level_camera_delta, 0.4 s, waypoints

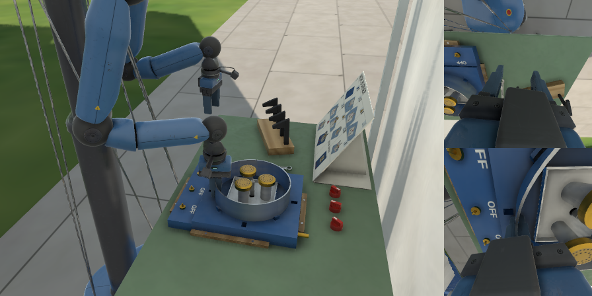R -29 714 911, 0 100 0, 100 0 -7, 6. L -47 587 1263, 0 100 0, 38 0 92, 61. Base. Camera 768, -1 52 85, 100 1 0

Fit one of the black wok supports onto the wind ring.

R499500499499500499511 L500500500 B500500500
